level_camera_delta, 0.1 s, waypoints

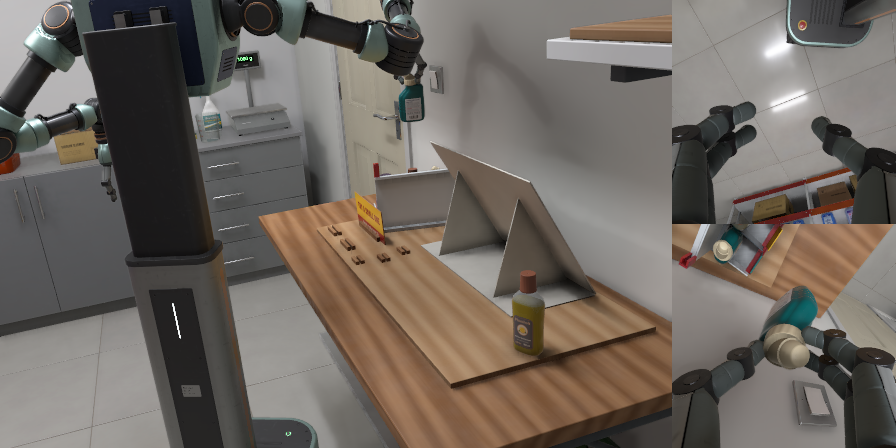R 195 236 1868, 16 95 28, -73 -8 68, 29, tips 0 -24 145, 12 23 147, -12 20 147. L -671 451 1716, 0 100 0, -15 0 -99, 49, tips 0 34 146, 12 -33 147, -12 -33 147. Base. Camera 667, -3 34 94, 99 10 0

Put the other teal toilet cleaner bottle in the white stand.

R519566485487490501485t500516495i500483494m500489496 L500500500500500500501t500501500i500500500m500500500 B500500500
